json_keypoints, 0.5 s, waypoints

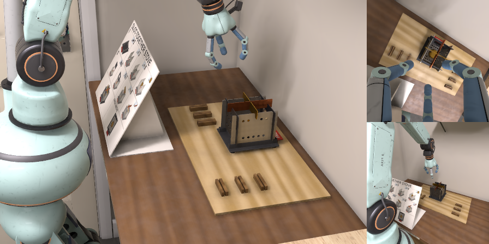R 501 -20 1096, 32 -2 -95, -10 -100 -1, 67, tips 0 -42 147, 36 21 147, -36 21 147. Base. Camera -74 -1288 1697, 28 81 -51, 95 -32 1
{"arm": {"points": [462.4, -17.7, 1209.6, 504.8, 22.7, 1096.2, 496.3, -63.5, 1095.4], "thumb": [0.0, -41.5, 146.6], "index": [35.5, 20.7, 147.0], "middle": [-35.7, 20.9, 147.1]}, "base": [0.0, 0.0, 0.000]}

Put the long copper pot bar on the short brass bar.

{"done": true}
